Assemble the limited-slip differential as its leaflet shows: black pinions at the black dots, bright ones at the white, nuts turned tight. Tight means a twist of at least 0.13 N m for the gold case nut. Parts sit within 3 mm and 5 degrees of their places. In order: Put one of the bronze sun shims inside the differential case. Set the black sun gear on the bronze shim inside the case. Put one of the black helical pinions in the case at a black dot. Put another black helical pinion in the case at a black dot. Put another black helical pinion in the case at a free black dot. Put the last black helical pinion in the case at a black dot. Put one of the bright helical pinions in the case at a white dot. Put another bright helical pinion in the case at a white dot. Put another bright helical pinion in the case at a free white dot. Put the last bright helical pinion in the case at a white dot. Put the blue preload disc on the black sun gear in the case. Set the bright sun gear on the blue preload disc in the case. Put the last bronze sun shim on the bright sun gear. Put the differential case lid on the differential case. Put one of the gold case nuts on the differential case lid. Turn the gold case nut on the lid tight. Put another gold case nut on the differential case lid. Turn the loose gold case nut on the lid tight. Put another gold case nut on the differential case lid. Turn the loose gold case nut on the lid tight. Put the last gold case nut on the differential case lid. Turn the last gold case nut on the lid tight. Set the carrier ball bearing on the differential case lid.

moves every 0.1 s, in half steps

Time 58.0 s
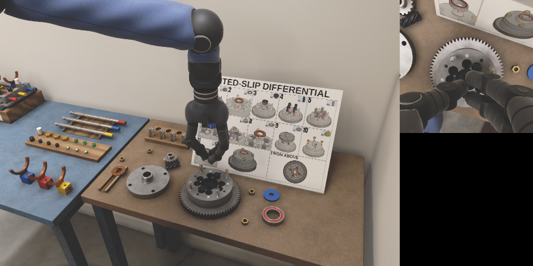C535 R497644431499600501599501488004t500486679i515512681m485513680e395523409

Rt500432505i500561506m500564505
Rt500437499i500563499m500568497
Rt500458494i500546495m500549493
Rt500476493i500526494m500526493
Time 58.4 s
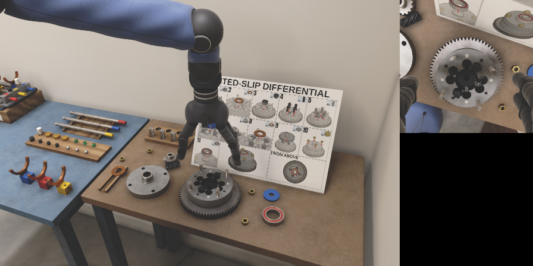C535 R497644431499600501599501488140t500418681i515577683m485583681e395523409

Rt500486495i500517494m500511496
Rt500491496
Rt500503498i500501497m500497499
R496498498t500511499i500490499m500489499
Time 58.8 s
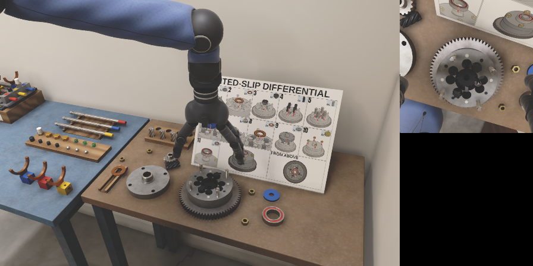C535 R497644431499600501599501488152t500409677i515589678m485589679e395523409

R494500501500498500500t500512500i500489500
R490500503500496500500t500511500i500489500m500490500
R487502506500496500500t500508500i500489500m500489500
R483504508500496500500t500506500i500489500m500488500
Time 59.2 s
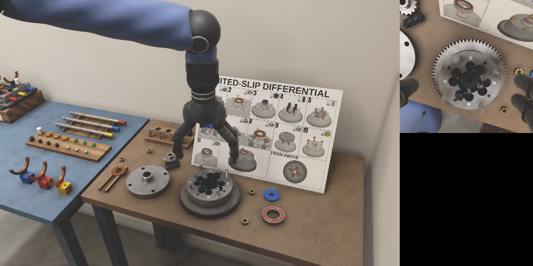C535 R495644432499600501599501490128t500424677i515574678m485575678e393524409

R479506510500494498500t500505500i500489500m500489500
R477508513500492498500t500506500i500489500m500489500
R473510513500490500500t500507500i500489500m500488500
R472512517500490500500t500508500i500489500m500489500
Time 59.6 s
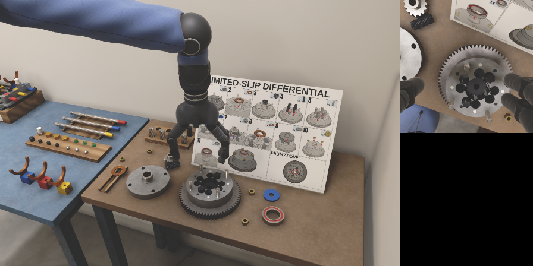C535 R491647435500600500600500496107t500431677i515560678m485560678e389526409

R468514520502488500500t500508500i500489500m500489500
R464516522502488500500t500509500i500489499m500488498
R460516523500488500500t500509499i500488493m500488493
R460516523500486500500t500509499i500488488m500488488
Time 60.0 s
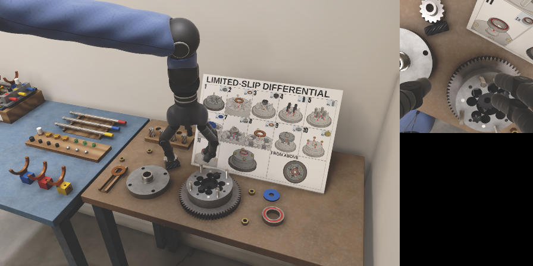C535 R484651440500600501600500504082t500441677i515546677m485546676e384529410

R458516525500486500500t500509499i500488483m500489484
R460518525500486500500t500511496i500496492m500496492e486518504
R460516525500486500500t500512490i500497493m500497493
R460516525502486500500t500512486
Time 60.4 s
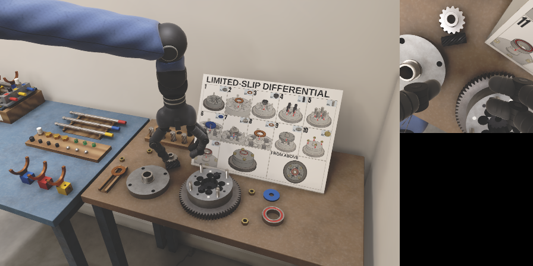C535 R476655446500600500599500514059t500455673i515536663m485536663e378532410

R460516525502488500500t500510490i500499499m500499499
R460518525500488500500t500505500i500497498m500497498
R460518525500488500500t500498503i500500499m500499500
R461518527500488500500t500500497m500500499
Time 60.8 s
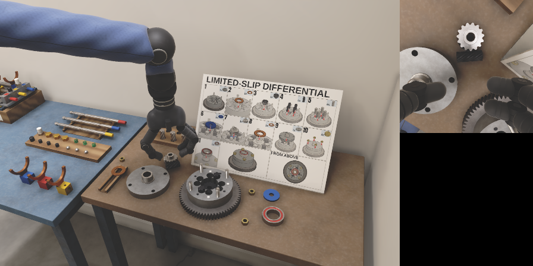C535 R468659452500600500597500523048t500463666i515533660m485533660e372536410

R463516528500488500500t500501496i500499500m500499500
R467516532502486500500t500500497i500501500m500501500
R474514533502484500500t500500497e503518506
R484512534500482500500
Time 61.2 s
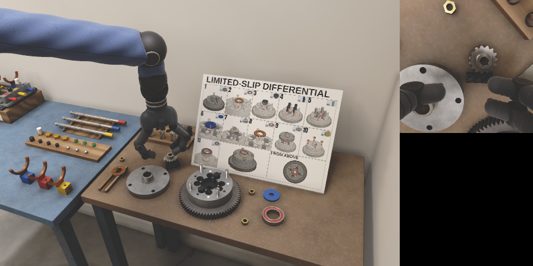C535 R461664460500600500594500535049t500463661i515534660m485534660e369540410

R496506535500482500500t500501497
R508504531502486500500
R513500525502488500500
R514502519502490500500
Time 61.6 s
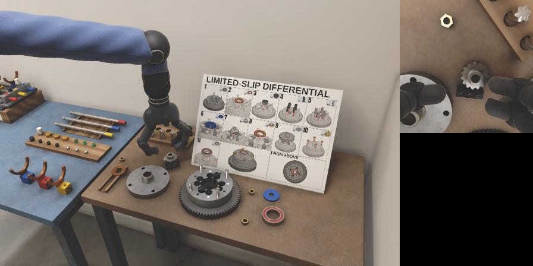C535 R462665466500600500590500544048t500464659i515535660m485534660e373543412

R512504515500492500500
R509506509500494500500
R505506508502494500500
R500504502502496500500
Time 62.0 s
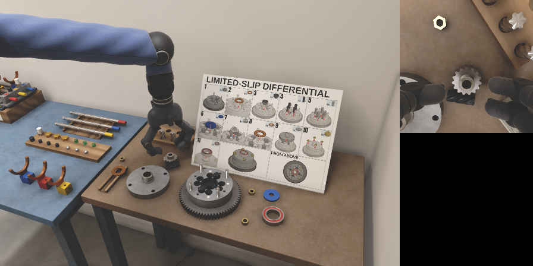C535 R464668469500600500588500548048t500464659i515535660m485534660e376545413

R498502498
R498500496500498500500
hold
R500496498
hold
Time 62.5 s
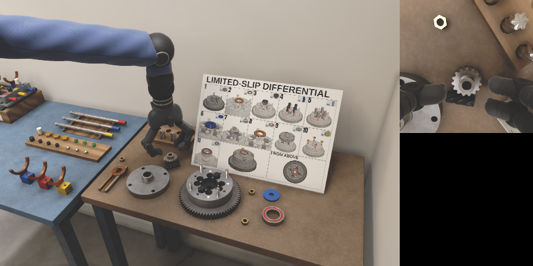C535 R464668469500600500587500549048t500464659i515535660m485534660e376546413

hold
hold
R498496498
hold
R498494498
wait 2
R498512502
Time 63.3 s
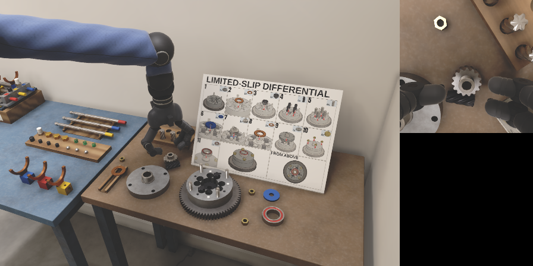C535 R464668469500600500587500549048t500464659i515535660m485534660e376546413

R496528504
R496538502500498498500e513532509
R498536500e511528507
R498526498
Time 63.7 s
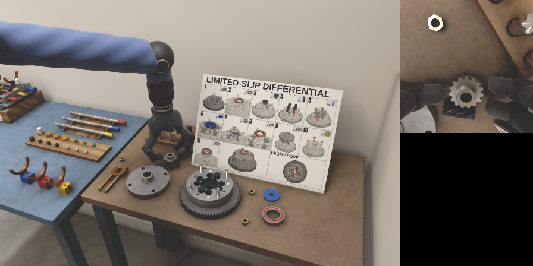C535 R464674470500600500587500550048t500464659i515535660m485534660e376550414

R498514498
R498506496
R500500496
hold
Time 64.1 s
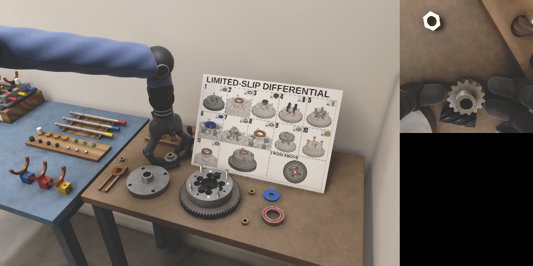C535 R464678470500600500587500550048t500464659i515535660m485534660e376552414

hold
Rt500504500i500495500m500495500
hold
Rt500504500
Rt500498500i500496500m500501500
Ri500496501m500501500
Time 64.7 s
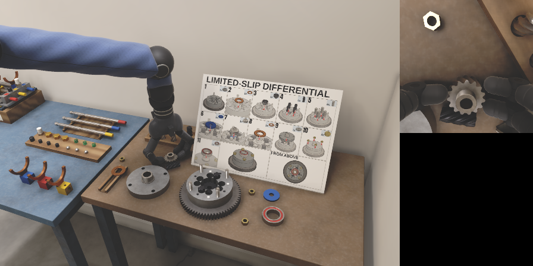C535 R464678470500600500587500550042t500466659i515530660m485532660e376552414

Ri500496501
Ri500495500
Ri500495500
Ri500499500m500499500
Rt500503500i500498499m500497499
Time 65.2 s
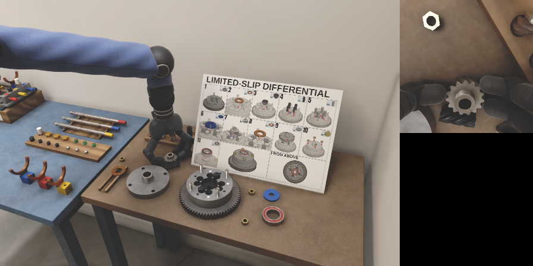C535 R464678470500600500587500550042t500464659i515525660m485532660e376552414

Rt500506499i500497498m500495499
Rt500508498i500495497m500494498
hold
Rt500508497i500493498m500493498
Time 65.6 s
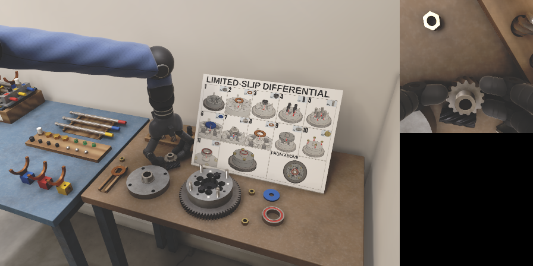C535 R464678470500600500587500550039t500466659i515524660m485530660e376552414

R500492498
R498484498m500493498
R492474499
R480468500
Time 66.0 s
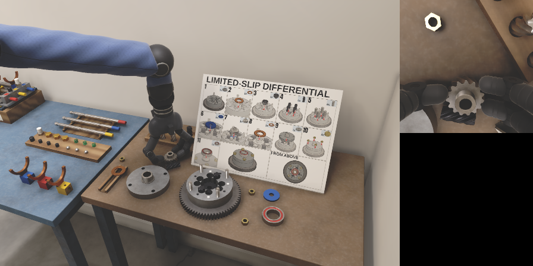C535 R463676470500600500587500550038t500467659i515524660m485530660e376550414

R460472502
R436484505
R434500505
R456514503
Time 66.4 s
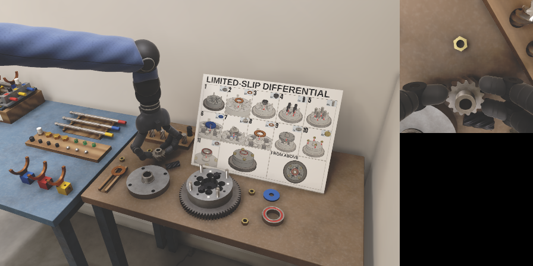C535 R453674471501600500587499550038t500467659i515524660m485530660e367549412

R482518500e502514504
R494514499e515510506
R498506496
hold
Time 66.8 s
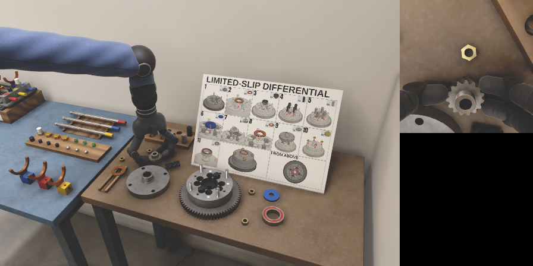C535 R450677471500600500587500550038t500467659i515524660m485530660e366550412

hold
hold
hold
R500498498t500504499i500496499m500496499
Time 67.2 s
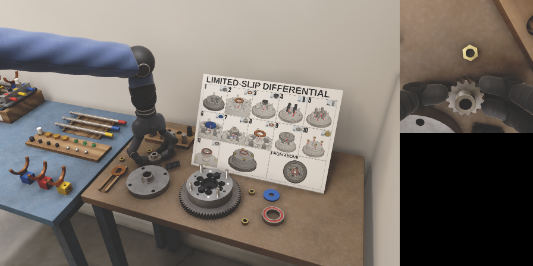C535 R450678471500600500587500550038t500467659i515524660m485530660e366550412

R500498498t500499500i500499500m500499500
Rt500498500i500502500m500501500
Rt500497500i500503500m500503500
R500484498t500497500i500505500m500504500
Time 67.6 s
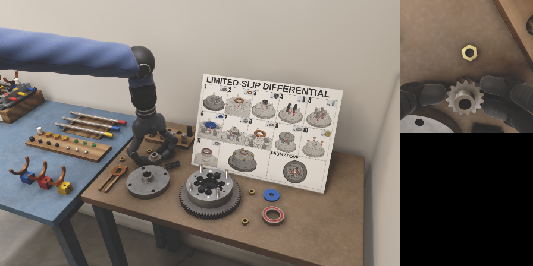C535 R450678471500600500587500550043t500464659i515526660m485532660e366551412

R500470498500502500500t500497501i500509500m500505502
R500452496500510500500t500499500i500508500m500502500
R500444496500526500500t500501499
R505460493500558502500t500502499
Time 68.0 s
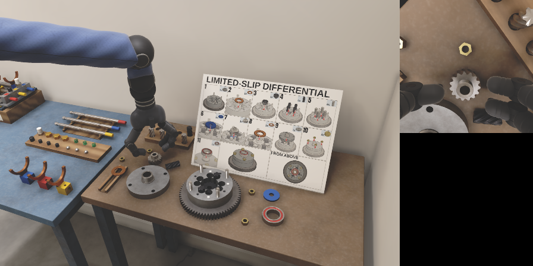C535 R451669471501600500593499538049t500462659i515534660m485534661e366545410

R513486489500588502500e536462500
R524502483500604500500e542464501
R530502481500606500500e544466501
R539502473500608500500e553468502
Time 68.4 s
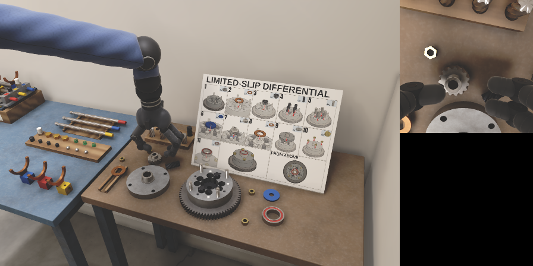C535 R455669468500600500597500475048t500463659i515534660m485534660e372536410

R545502471500606500500e559472503
R551504468500604500500e563474503
R547504471502596500500e561474501
R532502478500572500500e546482501
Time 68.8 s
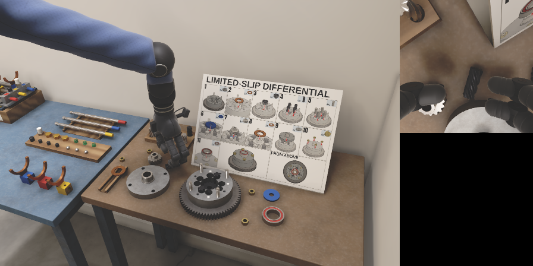C535 R465671463499600500554500416048t500464659i515534660m485534660e384529410

R517498486500546498500e530490501
R505498493500522498500e516500502
hold
hold
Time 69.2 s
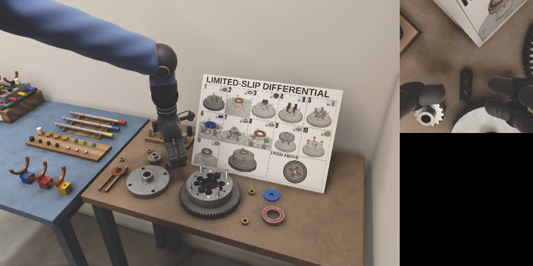C535 R467671461500600500534500406048t500464659i515534660m485534660e387526409

hold
R498508498t500505500i500495500m500495500
R498522500500498500500
R498532500m500495500
R498530498t500502500i500499500m500499500
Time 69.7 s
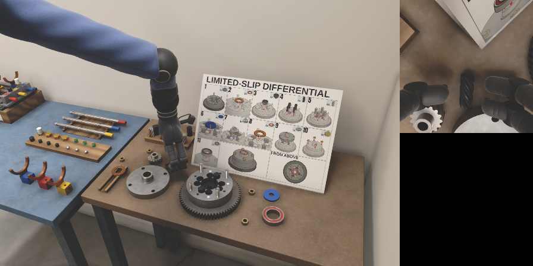C535 R468676461500600500536500407040t500468659i515530660m485530660e387530410

R498522496t500503499i500498499m500498499
R498512498t500503500i500497500m500497500
R498504498t500502499i500498499m500498499
Rt500504499i500496499m500496499
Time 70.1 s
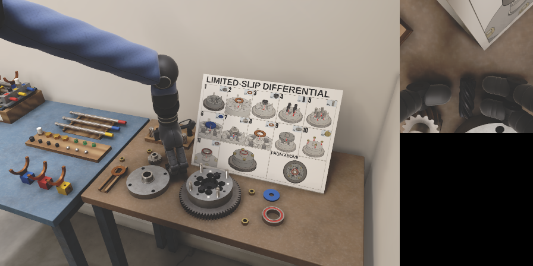C535 R467679461500600500536500407035t500471658i515528660m485528660e387532411

Rt500499500i500499500m500499500
Rt500502499i500497499m500497499
Rt500499501i500500501m500500501
Rt500502501i500497501m500498501
Rt500504501i500496501m500496501
Rt500505500i500495500m500495500
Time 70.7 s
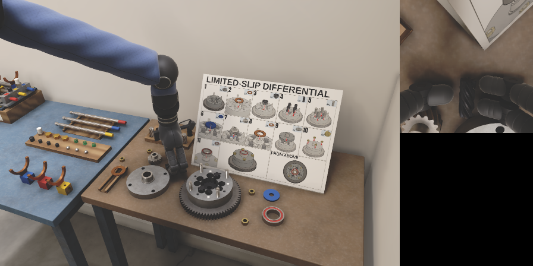C535 R467679461500600500536500407029t500473659i515524660m485524660e387532411

Rt500504500i500495500m500495500
Rt500503500i500495500m500495500
Rt500503500i500495500m500495500
Rt500503500i500495500m500495500
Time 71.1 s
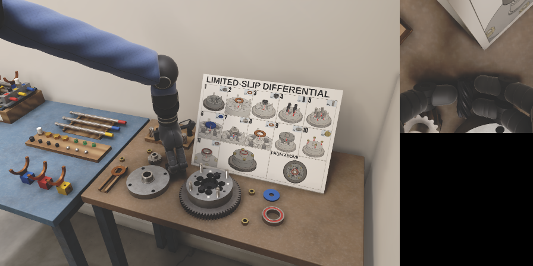C535 R467679461500600500536500407018t500478659i515518660m485519660e387532411

Rt500504500i500495500m500495500
Rt500500499i500499499m500499499
R500498498t500502498i500498498m500498498
Rt500503497i500497497m500497497
hold
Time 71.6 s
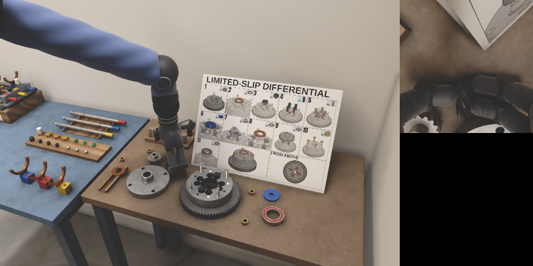C535 R467680461500600500536500407016t500478658i515516660m485517660e388532411

Rt500505498i500497499m500497499
hold
R498498496
Rt500504499i500496499m500496499
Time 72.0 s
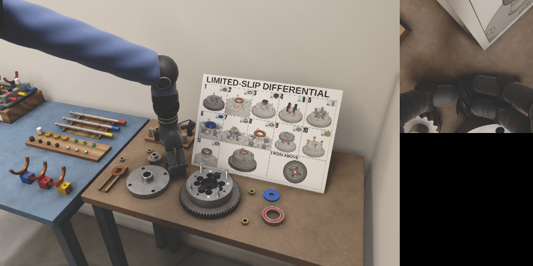C535 R467680461500600500536500407015t500479658i515517660m485517660e387532411

hold
hold
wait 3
R500492498
R500484498
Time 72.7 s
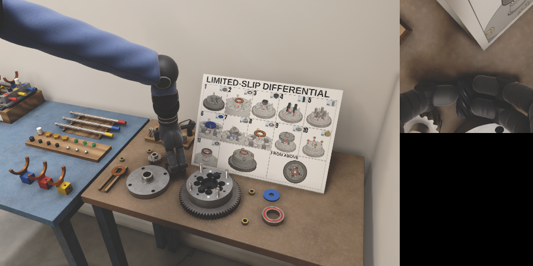C535 R468679461500600500536500407015t500479659i515516660m485516660e387532411

R498472498
R498458498
R498440496
R500426496
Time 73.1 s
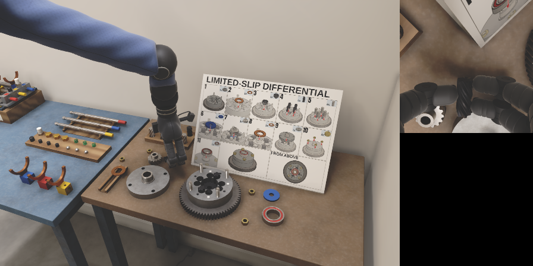C535 R467670461500600500536500407015t500479659i515516660m485516660e386528410

R500434498
R500456498
R500478498
hold
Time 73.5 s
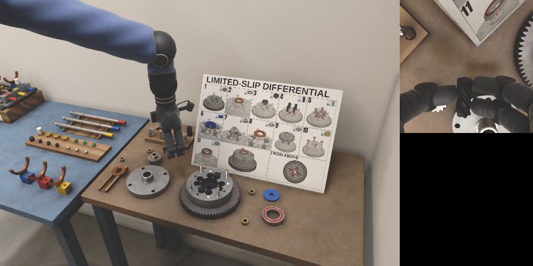C535 R468662461500600500536500407015t500479659i515516660m485516660e385522407

hold
hold
R507486493
R521478486e526492499
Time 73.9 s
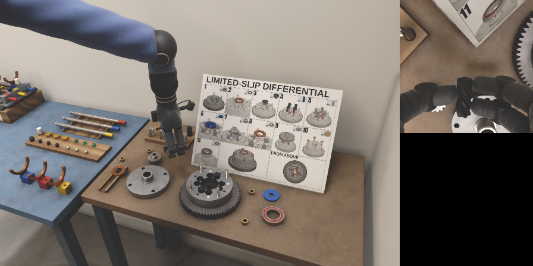C535 R468662461500600500536500407015t500479659i515516660m485516660e385522407

R549474470
R575474455
R600476442
R612478437
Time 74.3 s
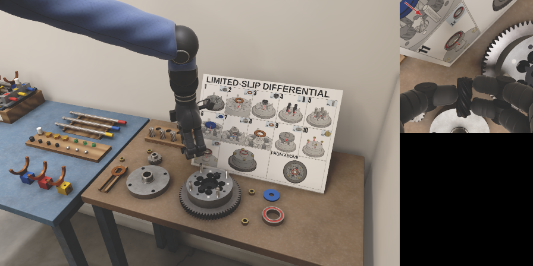C535 R486657451500600500536500407015t500479659i515516660m485516660e395519407

R619480434e593500502
R619478434
R619478434
R619478432
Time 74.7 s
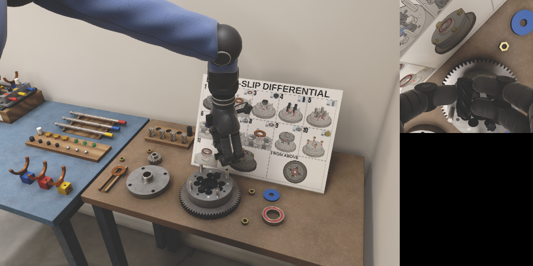C535 R511653438500600500536500407015t500479659i515516660m485516660e413518406

R617478433
R617478433e605508486
R617478435e608508480
R617480435e610510476
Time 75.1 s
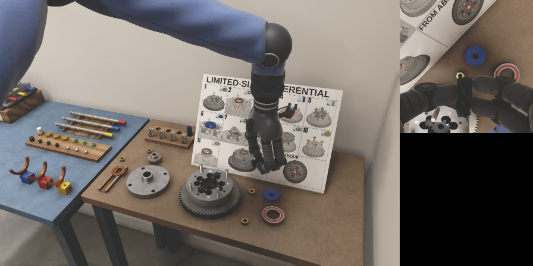C535 R536650425500600500536500407015t500479659i515516660m485516660e433518403

R608482440
R591482448502500498500
R564490461505500487500
R537498474507500477500
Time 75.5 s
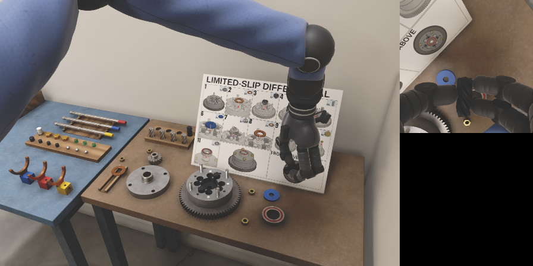C535 R553648416502600502536501407015t500479659i515516660m485516660e448519399

R511502487512500466500
R497508494516500460500
R492514497517500452500
R491518495518502448500e375566548
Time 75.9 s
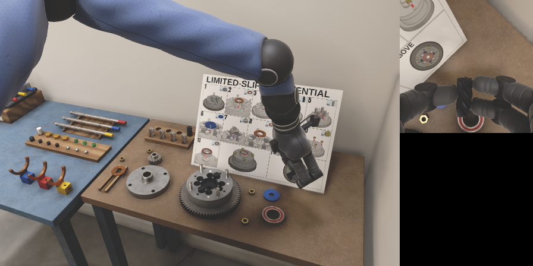C535 R555650414533594513536501407015t500479659i515516660m485516660e429525407

R491520495520502443500e370586547
R491522495521500439500e370608543
R489524495521500439500
R489522495520500443500
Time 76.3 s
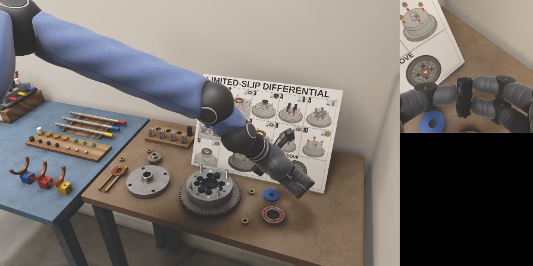C535 R556655414566570525535500406015t500479659i515516660m485516660e403544415

R489522495520500447500
R491522495518500450500e398682507
R492522497518500450500
R492524497518500450500e430694482
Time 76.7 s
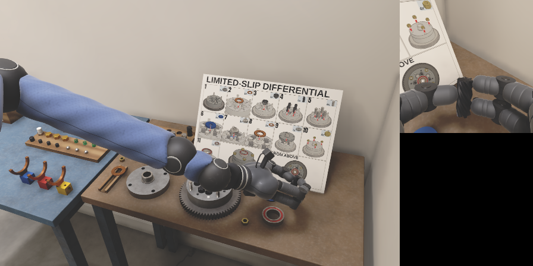C535 R555658414586540532536500407015t500479659i515516660m485516660e382578417

R492528499519500454500
R492538499514500466500
R492554499
R496550498e504566485
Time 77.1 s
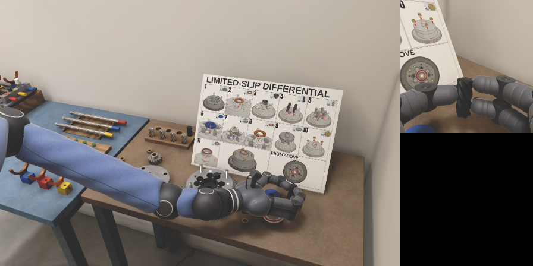C535 R555665414591522535535500406015t500479659i515516660m485516660e375606412

R498544496e509542491
R498524498e508524495
Re506512497
R498498498
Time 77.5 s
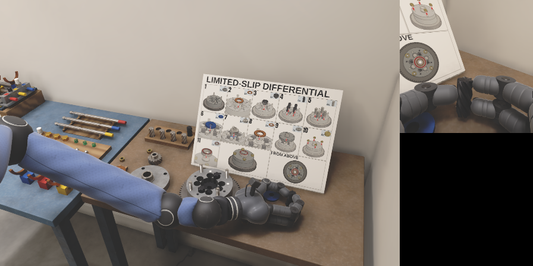C535 R555672414591521535536500407015t500479659i515516660m485516660e376611411

hold
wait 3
R498498496
R498500496
R500502498
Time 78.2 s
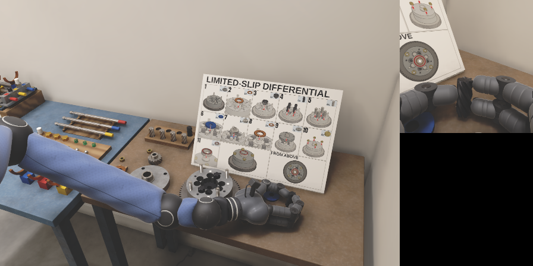C535 R555672414591521535536500407015t500479659i515516660m485516660e376612411

R500502498
hold
R498496498
hold
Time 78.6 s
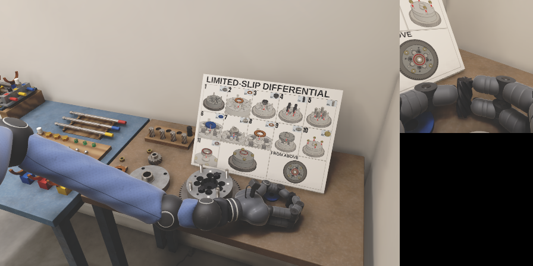C535 R555673414591521535536500407015t500479659i515516660m485516660e376612411

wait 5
R498496498t500502499i500498499m500498499
Rt500499500i500501500m500501500
Rt500498500i500502500m500502500
Rt500497500i500503500m500503500
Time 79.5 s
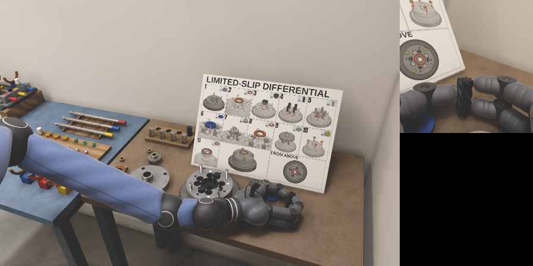C535 R555673414591521535536500407018t500477659i515518661m485518660e376612411

Rt500496500i500504500m500504500
Rt500492500i500510500m500510500
Rt500495500m500508500
hold
